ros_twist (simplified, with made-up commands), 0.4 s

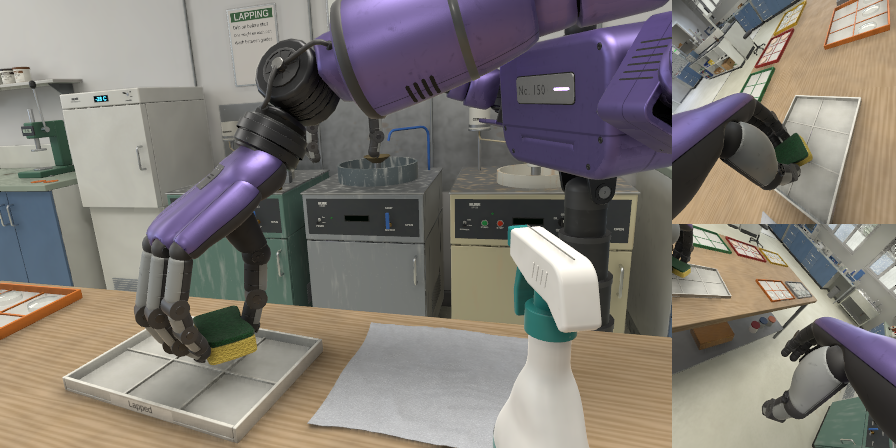R 663 27 244, 0 0 -100, 100 0 0, 118, tips 27 15 219, 37 158 220, 7 161 219, -22 165 213, -48 166 187. L 927 561 83, -5 -1 -100, -95 -30 5, 53, tips 27 -42 218, 37 -121 220, 7 -122 219, -22 -116 213, -48 -119 191. Camera 824 1170 373, -10 -96 -26, -99 13 -7

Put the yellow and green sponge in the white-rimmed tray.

right_twist: {linear: {x: 0.000, y: 0.000, z: 0.000}, angular: {x: 0.00, y: 0.00, z: 0.00}}
right_gripper: {position: 0.137}
right_thumb: {thumb_x: 0.000, thumb_y: -0.007, thumb_z: -0.002}
right_index: {index_x: 0.000, index_y: 0.000, index_z: 0.000}
right_middle: {middle_x: 0.000, middle_y: 0.000, middle_z: 0.000}
right_ring: {ring_x: 0.000, ring_y: 0.000, ring_z: 0.000}
right_little: {little_x: 0.000, little_y: 0.000, little_z: 0.000}
left_twist: {linear: {x: 0.016, y: 0.003, z: -0.092}, angular: {x: 0.00, y: 0.00, z: 0.00}}
left_gripper: {position: 0.052}
left_thumb: {thumb_x: 0.000, thumb_y: 0.009, thumb_z: -0.001}
left_index: {index_x: 0.000, index_y: -0.007, index_z: -0.002}
left_middle: {middle_x: 0.000, middle_y: -0.006, middle_z: 0.001}
left_ring: {ring_x: 0.000, ring_y: -0.008, ring_z: 0.000}
left_little: {little_x: 0.000, little_y: -0.008, little_z: 0.000}
